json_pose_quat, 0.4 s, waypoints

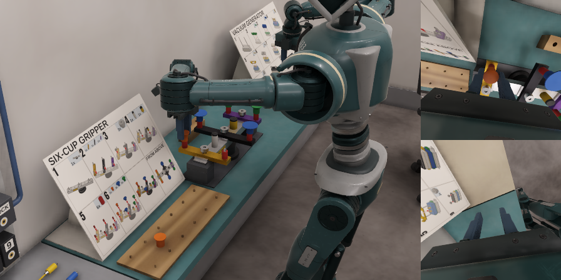R 325 -419 172, 0 -1 -100, -98 17 0, 39. L 454 135 135, -1 1 -100, -2 -100 -1, 30. Base. Camera -351 1486 1027, 40 -76 -50, -88 -47 0
{"right": {"position": [0.325, -0.419, 0.172], "rotation": [0.003, 0.643, -0.766, 0.001], "gripper": 0.039}, "left": {"position": [0.454, 0.135, 0.135], "rotation": [0.007, -1.000, 0.008, 0.003], "gripper": 0.030}, "base": [0.000, 0.000, 0.000]}

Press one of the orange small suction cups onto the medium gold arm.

{"left": {"gripper": 0.042}}
